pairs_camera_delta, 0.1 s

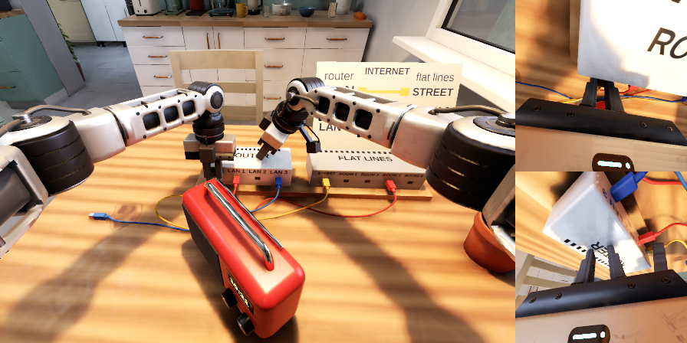R 15 -52 630, -37 46 80, -46 66 -59, 22. L -109 26 604, -1 86 51, 100 3 -4, 14. Base. Camera 1223, 0 -76 -65

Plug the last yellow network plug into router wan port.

R: position x=+0 y=+8 z=+7 rotation rx=-0.3 ry=+0.5 rz=-0.4 grip=+1 | L: position x=+0 y=-5 z=+7 rotation rx=+0.3 ry=-0.1 rz=-0.1 grip=-14 | base forward=+0 left=+0 turn_left=+0.0
